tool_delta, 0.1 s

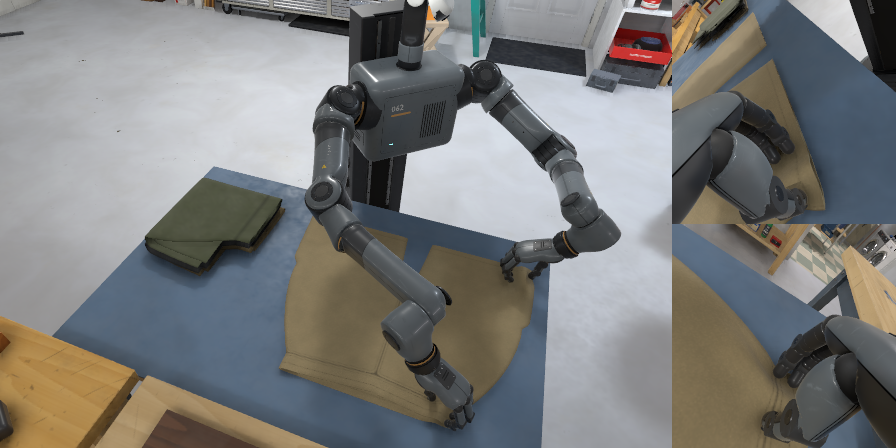R 220 882 396, 0 100 -1, 81 -1 -58, 35, tips 16 20 124, 26 71 125, 6 72 124, -15 69 121. L 473 883 738, -1 100 0, 96 2 -28, 36, tips 16 -18 124, 26 -71 125, 6 -71 125, -15 -69 121. Base. Camera 1701, 0 70 72, 100 0 0

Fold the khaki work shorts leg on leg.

R498495506501500500491t500505500i499493499m500496500r500495500 L499497505501501500491t501496500i500505500m500505500r500505500 B500500500
